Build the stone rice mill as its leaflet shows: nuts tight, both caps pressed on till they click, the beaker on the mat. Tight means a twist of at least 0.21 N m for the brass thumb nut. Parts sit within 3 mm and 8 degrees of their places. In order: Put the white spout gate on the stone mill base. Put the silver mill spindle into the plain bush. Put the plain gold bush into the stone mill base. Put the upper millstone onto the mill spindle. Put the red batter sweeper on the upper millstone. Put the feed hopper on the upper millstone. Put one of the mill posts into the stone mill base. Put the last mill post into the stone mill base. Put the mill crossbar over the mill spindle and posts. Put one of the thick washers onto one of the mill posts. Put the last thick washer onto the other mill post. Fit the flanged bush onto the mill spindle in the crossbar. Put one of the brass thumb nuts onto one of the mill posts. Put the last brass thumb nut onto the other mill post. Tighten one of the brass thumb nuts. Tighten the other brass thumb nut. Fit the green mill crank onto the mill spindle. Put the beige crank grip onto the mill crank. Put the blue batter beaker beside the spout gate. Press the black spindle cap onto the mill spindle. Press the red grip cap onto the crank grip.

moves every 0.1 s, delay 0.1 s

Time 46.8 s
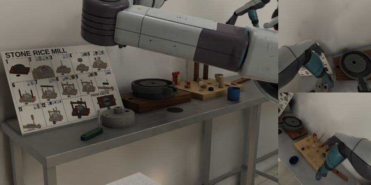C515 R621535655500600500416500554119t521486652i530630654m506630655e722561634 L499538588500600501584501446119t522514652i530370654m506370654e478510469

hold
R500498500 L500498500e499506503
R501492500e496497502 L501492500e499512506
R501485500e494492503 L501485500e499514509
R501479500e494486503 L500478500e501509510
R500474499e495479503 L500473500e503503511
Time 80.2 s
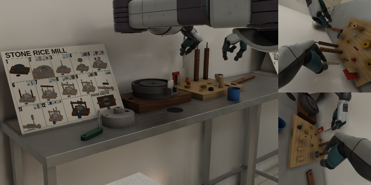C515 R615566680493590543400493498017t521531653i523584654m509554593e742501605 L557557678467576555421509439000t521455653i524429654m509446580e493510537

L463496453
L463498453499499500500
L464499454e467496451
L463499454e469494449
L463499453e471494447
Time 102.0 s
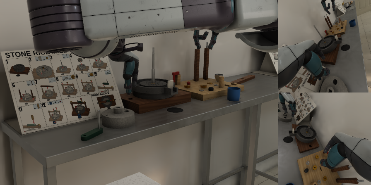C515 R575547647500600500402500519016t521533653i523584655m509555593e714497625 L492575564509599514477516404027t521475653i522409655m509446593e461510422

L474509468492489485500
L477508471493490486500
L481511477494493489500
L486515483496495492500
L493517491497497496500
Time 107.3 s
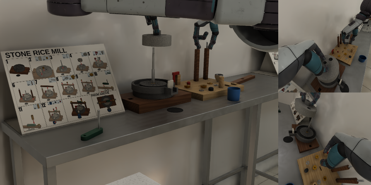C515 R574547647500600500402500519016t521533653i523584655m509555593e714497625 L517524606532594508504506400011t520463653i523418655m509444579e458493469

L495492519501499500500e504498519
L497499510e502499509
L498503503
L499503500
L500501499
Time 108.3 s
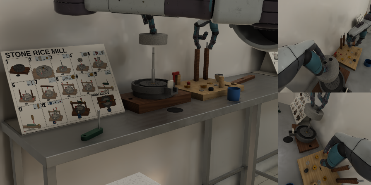C515 R574547647500600500402500519016t521533653i523584655m509555593e714496625 L514525615532594509506507400011t520463653i523418655m509444579e460493477

hold
hold
hold
L501495498
hold
hold
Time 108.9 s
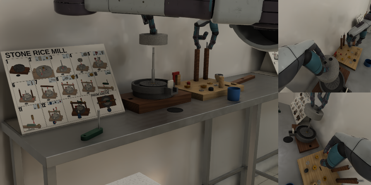C515 R574547647500600500402500519016t521533653i523584655m509555593e714496625 L514525615532594509506507400012t521463653i523418655m509444579e459493477

hold
L500497499500499500500
L500498499500498500500
L501499499500497499500
L501501499500497499500
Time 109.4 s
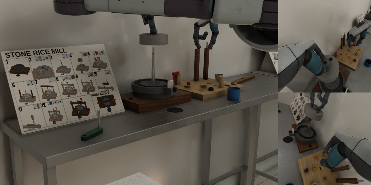C515 R574547647500600500402500519016t521533653i523584655m509555593e714496625 L514525615532594509507507400012t521463653i523418655m509444579e459493477

L500502499
L500503499
L500502499
L500502499
L500502499
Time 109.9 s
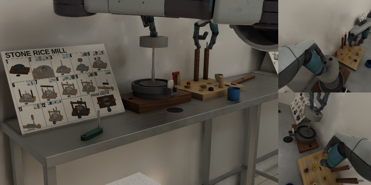C515 R574547647500600500402500519016t521533653i523584655m509555593e714496625 L515528615533594510509507401012t522463653i523418655m509444579e459494476

L500502499
L500501499
hold
L500497499
hold
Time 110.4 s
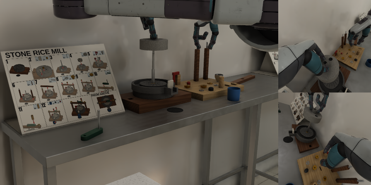C515 R574547647500600500402500519016t521533653i523584655m509555593e714496625 L515530615533594510509507401012t522463653i523418655m509444579e459495476

hold
L500501500500500501500
L499506500
L499512500
L499514500500501500500e500505501
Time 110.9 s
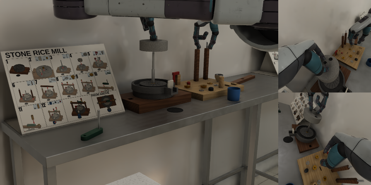C515 R574547647500600500402500519016t521533653i523584655m509555593e714496625 L515532615532594509509507401012t522463653i523418655m509444579e459496476

L500518500e500506501
L500520499e500508500
L500521499e500510499
L499522499e500510499
L500519499e500509499
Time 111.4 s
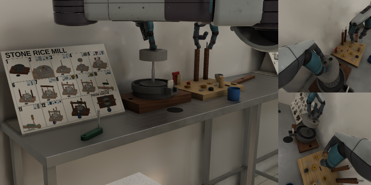C515 R574547647500600500402500519016t521533653i523584655m509555593e714497625 L514543616532594509508507401012t522463653i523418655m509444579e459500476

L500512500e500506499
L500504499e500502499
L500499499
hold
hold
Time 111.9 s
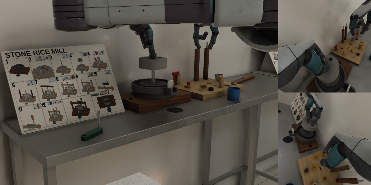C515 R574547647500600500402500519016t521533653i523584655m509555593e714496625 L514550616532594509508506401012t522463653i523418655m509444579e459503476

hold
hold
L501498499
L501499498501500500500
L501500498
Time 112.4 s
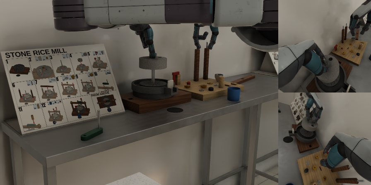C515 R574547647500600500402500519016t521533653i523584655m509555593e714496625 L514550616532594509509507401012t522463653i523418655m509444579e459504476

L500499499
L500499500
L500499500
L500499499
L500500499
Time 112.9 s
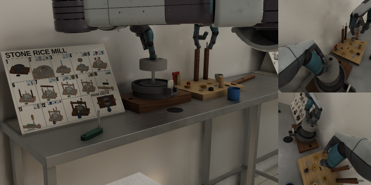C515 R574547647500600500402500519016t521533653i523584655m509555593e714496625 L514552616532594510508507401012t522463653i523418655m509444579e459505476

L500501499
L500502499
L500502499
L500503499
L500502499
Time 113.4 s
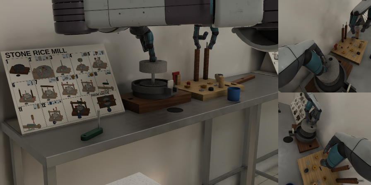C515 R574547647500600500402500519016t521533653i523584655m509555593e714496625 L514555616532594510508507401012t522463653i523418655m509444579e459506476

L500502499
L500501499
L500502499
L500502500
L500503500
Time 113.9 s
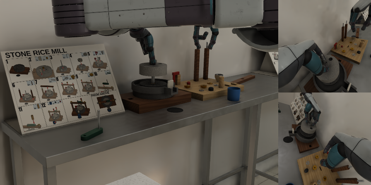C515 R574547647500600500402500519016t521533653i523584655m509555593e714496625 L514558615532594510508507401012t522463653i523418655m509444579e459507475

L500503499
L500503499e500500500
L500502499e500499500
L500501499
L500502499
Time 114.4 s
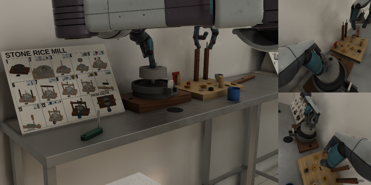C515 R574547647500600500402500519016t521533653i523584655m509555593e714496625 L514561616532594510508507401012t522463653i523418655m509444579e459509476

L500502499
L500502500
L500502500
L500502499
L500502499
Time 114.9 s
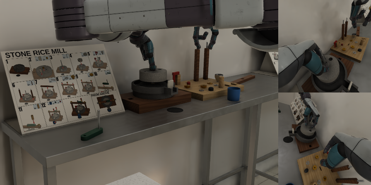C515 R574547647500600500402500519016t521533653i523584655m509555593e714496625 L514564616532594510508507401012t522463653i523418655m509444579e460510476

L500502499
L500503499
L500503499
L500502500
L500501500
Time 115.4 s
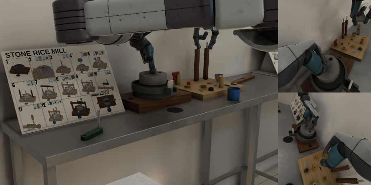C515 R574547647500600500402500519016t521533653i523584655m509555593e714496625 L514567616532594510508507401012t522463653i523418655m509444579e460512476

L500501499e500499501
Le500498500
L500496500
L500496500
hold
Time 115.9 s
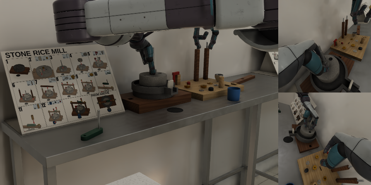C515 R575547647500600500402500519016t521533653i523584655m509555593e714496625 L514568616532594510508507401011t522463653i523418655m509444579e460512476

hold
hold
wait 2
L500495498
L501494498500501499500
hold
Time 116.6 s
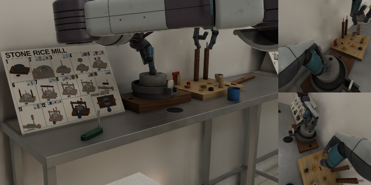C515 R574547647500600500402500519016t521533653i523584655m509555593e714496625 L514568616532594510508507401012t522463653i523418655m509444579e460512476

hold
L500498499
L500500499
L500502499
L500502500
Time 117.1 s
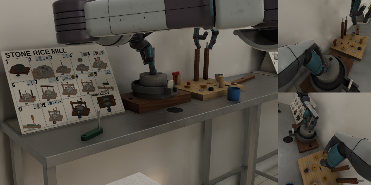C515 R574547647500600500402500519016t521533653i523584655m509555593e714496625 L514568615533594509508507401012t522463653i523418655m509444579e460512475

L500503500
L500496500
hold
L500497500
hold
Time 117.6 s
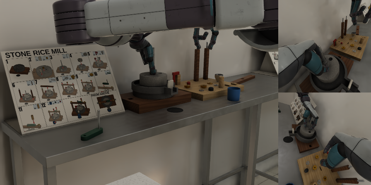C515 R574547647500600500402500519016t521533653i523584655m509555593e714496625 L514568615533594509508507401012t522463653i523418655m509444579e460512476

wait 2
L500500499t503480494i503521494
Lt500498500i500502500
L499499499t500501500i500499500
hold
Lt500500499i500500499
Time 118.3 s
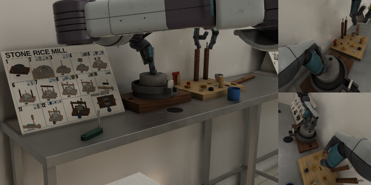C515 R575547647500600500402500519016t521533653i523584655m509555593e714496625 L514568615533594510508507401015t522465653i523416655m509444579e460513475

Lt500501500
Lt500504500i499497500
Lt500510500i499492500m500501506
Li499490500m500500507
Lt499506500i499495500m500500507
Li500501500m500500507
Lm500501506
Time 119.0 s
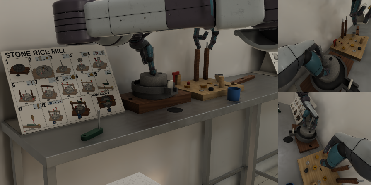C515 R575547647500600500402500519016t521533653i523584655m509555593e714496625 L514568615533594509508507401028t522474653i522407655m509445584e460513475

Lt500499500m500501506
L499501501m500500502
Lm500500502
hold
hold
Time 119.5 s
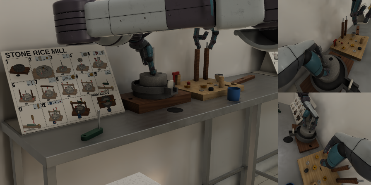C515 R575547646500600500402500519016t521533653i523584655m509555593e714496625 L514568615533594509508507401027t522475653i522409655m509446592e460513475

R495504505501504500500 L490497499
R489509510502508501500 L480494497500500501500
R482516515503513501500 L472490491501498501500
R478520518504517501500 L473489482502496502500e495492473
R476521519505519502500 L475487468504494505500e494491458
R475521520506520502500 L477486456506491507500e495491446
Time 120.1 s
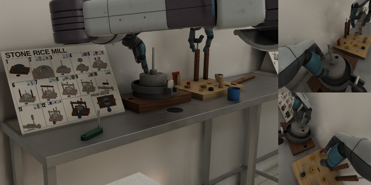C515 R568552652499600503406498534016t521533653i523584655m509555593e708498628 L505565612531594511510508401027t522474653i522409655m509446593e459511469

R475522521506520502500 L479487449507490508500e497494437
R475522521506520502500 L479487448507489508500e500495435
R475523521506520502500 L478487449507489508500
R475523522507520502500 L479487449506489508500
R477520519506518501500e463509509 L479487449506490508500
